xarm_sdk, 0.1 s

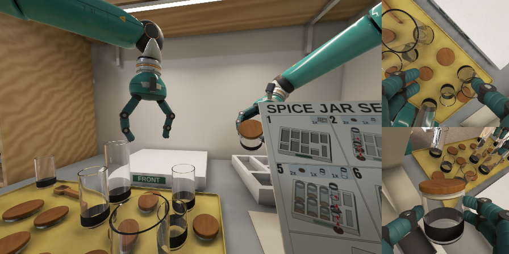R 526 -241 190, -28 68 -68, 74 61 30, 51, tips 0 -37 145, 12 31 146, -12 31 146. L 527 47 193, 0 2 -100, 40 -92 -2, 72, tips 0 45 146, 12 -44 146, -12 -44 147. Base. Camera 188 -13 236, 99 -14 -8, -14 -99 0
right.set_servo_cartesian([526.0, -241.0, 190.4, 156.4, -42.2, 145.6])
right.set_gripper_position(344)
right.move_thumb(0.0, -37.1, 145.0)
right.move_index(11.5, 31.2, 146.2)
right.move_middle(-11.5, 30.9, 146.3)
left.set_servo_cartesian([527.3, 46.8, 193.4, -178.8, -0.3, 23.3])
left.set_gripper_position(484)
left.move_thumb(0.0, 45.1, 145.8)
left.move_index(11.5, -43.6, 146.5)
left.move_middle(-11.5, -43.9, 146.7)
base.move(0.0, 0.0, 0.0)

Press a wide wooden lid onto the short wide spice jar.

right.set_servo_cartesian([526.6, -262.3, 167.7, 162.9, -27.9, 151.4])
right.set_gripper_position(243)
right.move_thumb(0.0, 2.2, 129.5)
right.move_index(11.5, -3.5, 133.3)
right.move_middle(-11.5, -1.9, 134.4)
left.set_servo_cartesian([527.1, 47.9, 189.3, -178.7, -0.4, 23.5])
left.set_gripper_position(486)
left.move_thumb(0.0, 45.1, 145.9)
left.move_index(11.5, -43.9, 146.5)
left.move_middle(-11.5, -43.7, 146.7)
base.move(0.0, -0.1, 0.0)
